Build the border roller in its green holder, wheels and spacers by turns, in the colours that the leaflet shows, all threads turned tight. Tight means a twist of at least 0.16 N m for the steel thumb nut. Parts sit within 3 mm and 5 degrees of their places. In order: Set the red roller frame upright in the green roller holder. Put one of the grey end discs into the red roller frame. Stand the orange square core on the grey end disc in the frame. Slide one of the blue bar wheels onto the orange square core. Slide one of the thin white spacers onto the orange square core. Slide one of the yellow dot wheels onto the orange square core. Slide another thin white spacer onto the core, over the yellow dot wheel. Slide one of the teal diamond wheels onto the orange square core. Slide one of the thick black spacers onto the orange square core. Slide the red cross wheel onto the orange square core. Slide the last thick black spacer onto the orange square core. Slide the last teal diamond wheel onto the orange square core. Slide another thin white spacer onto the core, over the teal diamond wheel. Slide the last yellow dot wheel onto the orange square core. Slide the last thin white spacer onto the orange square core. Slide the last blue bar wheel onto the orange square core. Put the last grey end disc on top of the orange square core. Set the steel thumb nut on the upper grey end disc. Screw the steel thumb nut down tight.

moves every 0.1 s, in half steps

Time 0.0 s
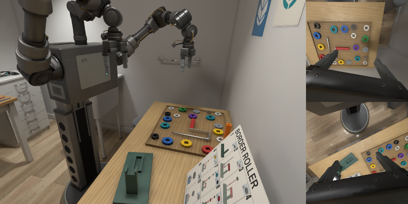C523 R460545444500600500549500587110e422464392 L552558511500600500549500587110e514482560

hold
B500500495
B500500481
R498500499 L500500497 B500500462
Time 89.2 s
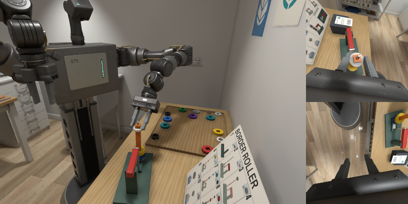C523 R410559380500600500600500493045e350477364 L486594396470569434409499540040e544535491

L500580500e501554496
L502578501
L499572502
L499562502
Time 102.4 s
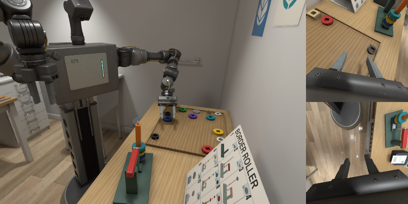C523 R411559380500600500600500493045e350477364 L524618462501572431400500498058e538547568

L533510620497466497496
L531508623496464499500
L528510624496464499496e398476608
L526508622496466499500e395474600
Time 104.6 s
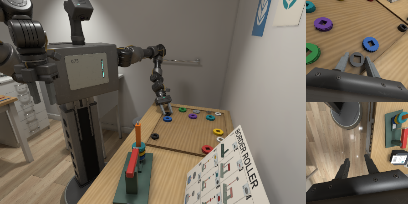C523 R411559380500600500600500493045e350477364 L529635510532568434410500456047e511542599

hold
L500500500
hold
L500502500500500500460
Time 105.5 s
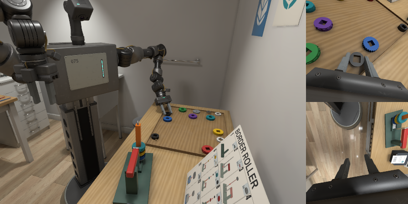C523 R411559380500600500600500493045e350477364 L529635510532568434410500456040e512541598

L500500500500500500490
L500500500500500500490
L500496500500500500490
L500478500
L501458496500502500500e479470513
L501442470500506500500
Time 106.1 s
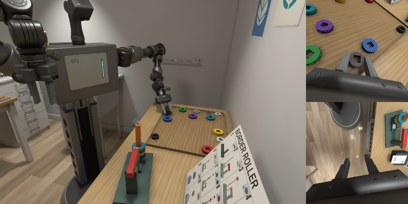C523 R411559380500600500600500493045e350477364 L529632510532568434410500456040e509539600

L501440439500514500500
L504450407500520500500
L504466392502524501500
L504476382502526501500
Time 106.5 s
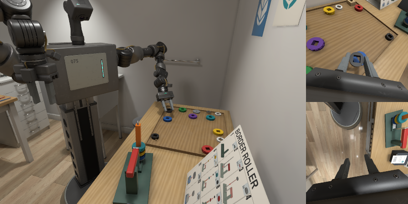C523 R410559380500600500600500493045e350477364 L529622495524568431406500466040e515539596

L504476382502524501500
L501474382500524500500
L496470382500524500500
L489468385500524500500
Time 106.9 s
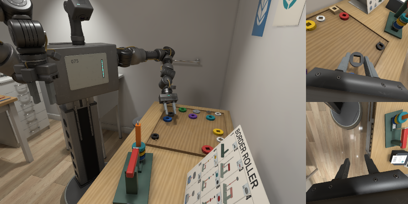C523 R411559380500600500600500493045e350477364 L529618473513569429402500482040e529546581

L483464388500522500500e566512394
L475460392500520500500e562504393
L470454395501518498500
L459450399500516500500
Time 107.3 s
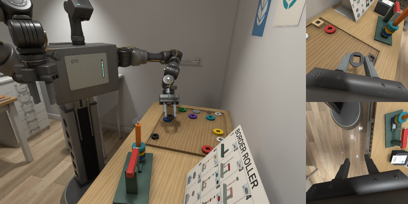C523 R411559380500600500600500493045e350477364 L525610452503569428400500496040e541548561

L452446404500514500500
L444444410500512500500
L439440416500510500500
L435438418500508500500e520452374
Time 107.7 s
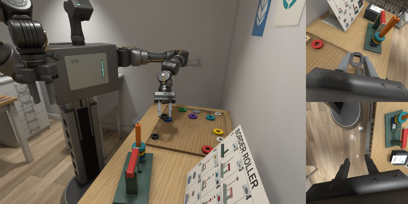C523 R411559380500600500600500493045e350477364 L515600434497569427400500504040e548544539

L433438424500508500500e512442375
L431438423500508500500e502438375
L432436426498508499500e493442383
L433438424498508499500e483438385
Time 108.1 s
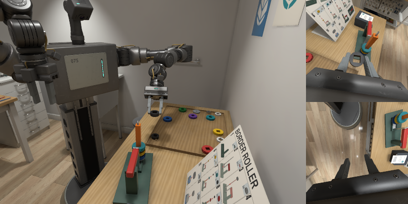C523 R411559380500600500600500493045e350476364 L502588420493569428400500509040e549533515

L434442425498506499500
L440454422499506502500
L447470423
L462492430
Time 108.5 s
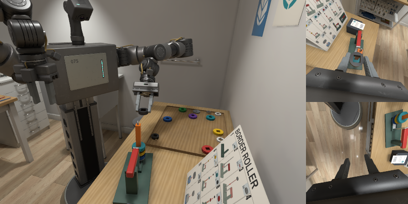C523 R410559380500600500600500493045e350477364 L491579405490568428401500513040e544524496

L474506443
L486514460
L492510475
L496506489
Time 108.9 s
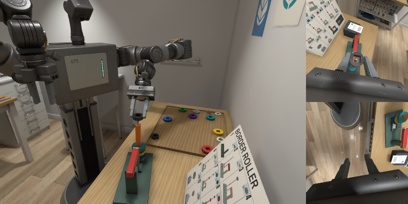C523 R411559380500600500600500493045e350477364 L487580396490568428401500513040e541526486

hold
hold
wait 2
L500514500500502500500
L500528500
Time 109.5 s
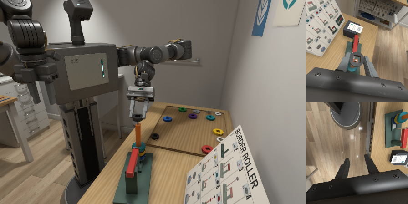C523 R411559380500600500600500493045e350477364 L487581396490568427401500513040e541526486

L502534501
L502526501500500500500
L502518501
L500514500
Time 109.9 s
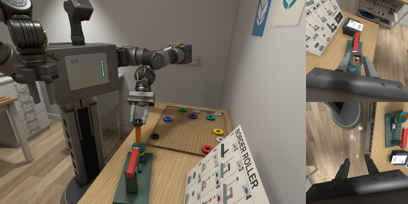C523 R411559380500600500600500493045e350477364 L487587396490568428401500514040e541531486

hold
hold
hold
L499520502e500506497
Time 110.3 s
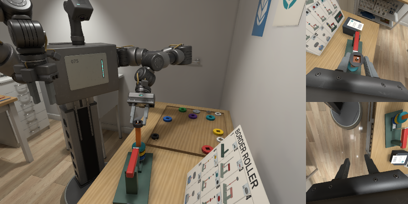C523 R411559380500600500600500493045e350477364 L487588396490568428401500514040e541532486

L499540502e503528497
L499564502e505550497
L500574500
L502578501
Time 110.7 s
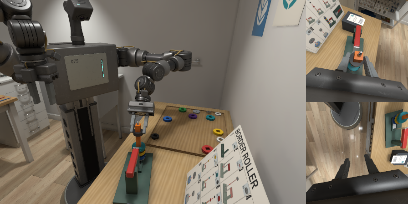C523 R410559380500600500600500493045e350477364 L487598396490568428401500514040e542540485

L500570500
L500558500
L499546502
L502532501
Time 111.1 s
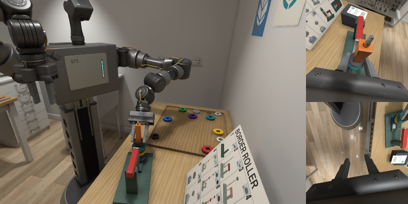C523 R411559380500600500600500493045e350477364 L487611396490568428401500514040e542551487

L499522502
hold
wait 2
L500500500
hold
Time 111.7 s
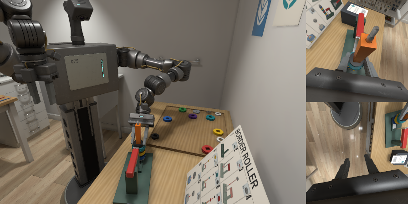C523 R410559380500600500600500493045e350477364 L487613396490568428401500514040e542553487

L500500500500500500510
L500500500500500500509
hold
hold
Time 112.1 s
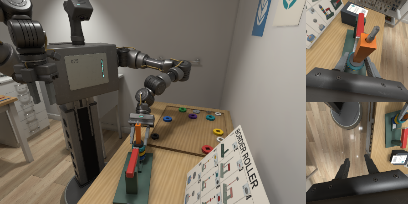C523 R411559380500600500600500493045e350477364 L487613396490568428401500514049e542554487

L501496511
L505490532
L517478552
L535466568500498500500
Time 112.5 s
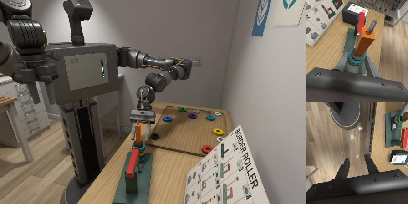C523 R410559380500600500600500493045e350477364 L488610402490568428401500514049e543552491

L560456562e530454587
L585452541500498500500e525452590
L606460519500498500500
L615480509500496500500
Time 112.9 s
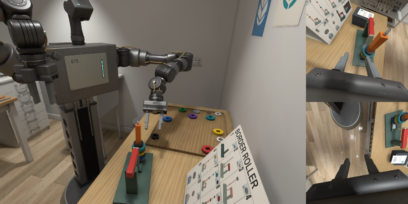C523 R410559380500600500600500493045e350477364 L505602409491568427401500512049e548545508

L620500508500496500504
L617516508
L617528508500496500507
L615538509
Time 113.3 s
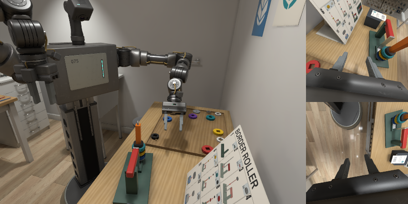C523 R411559380500600500600500493045e350477364 L527605411492568427400500510056e549546520

L612544509500496500503
L612546509
L609548509500496500503e499514504
L609550509
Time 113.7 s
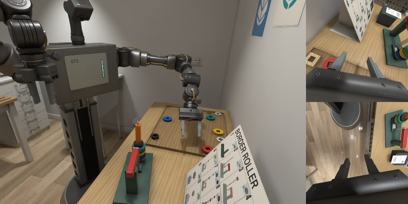C523 R411559380500600500600500493045e350477364 L548614412494568427400499508062e549550524

L602550508500496497500
L593554509
L576552508
L555550509500498500500
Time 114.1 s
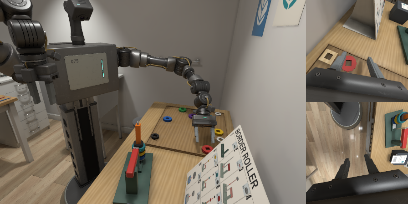C523 R411559380500600500600500493045e350477364 L565624414495568427400500507062e548554521

L536540506
L522530505
L513518503
hold
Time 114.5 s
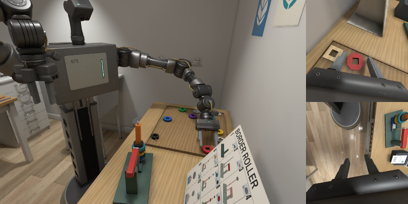C523 R411559380500600500600500493045e350477364 L569630415495568427400500507062e548558519

hold
hold
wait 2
L500514500
L500526500
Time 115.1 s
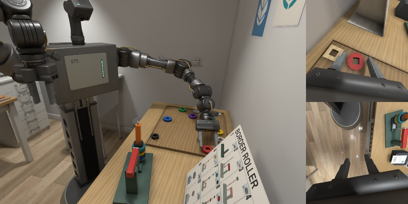C523 R410559380500600500600500493045e350477364 L569631415495568427400500506062e548558519

L499530502
L499520502
L499512502
L500504500500498500500
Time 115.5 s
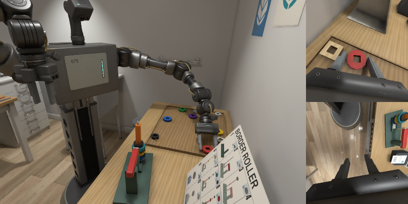C523 R411559380500600500600500493045e350477364 L569635415495568427400500506062e547561518

hold
L498500499
hold
L500500500500500500460
L500500500500500500460
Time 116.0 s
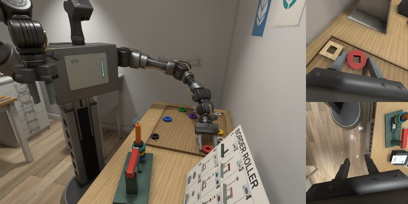C523 R411559380500600500600500493045e350477364 L569635415496568427400500506059e547561518

L500500500500500500460
L500500500500500500490
L500496500500500500490
L500476500500500500490
L496452499
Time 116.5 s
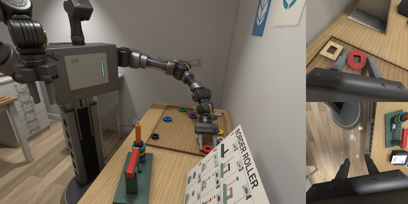C523 R411559380500600500600500493045e350477364 L569635415496568427400500506057e547560518

L474426494500502500500
L445418488500504500500
L420416481
L404424478500506500500
